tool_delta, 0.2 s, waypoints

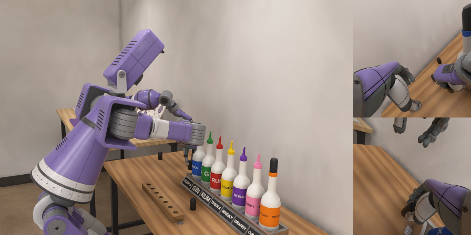R 85 616 1654, 0 100 0, 75 0 66, 18, tips 15 28 124, 25 61 126, 7 62 125, -10 43 56. L 52 475 1748, 0 100 0, -98 0 -21, 52, tips 15 -13 124, 23 -81 126, 6 -81 125, -10 -40 66. Base. Camera 703, 0 22 98, 100 -2 0

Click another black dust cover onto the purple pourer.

R493500460500500500485t502525492i497487495m499490496r500500500 L457521529500500494501t500500500i500501499m500500500r500499500 B500500500
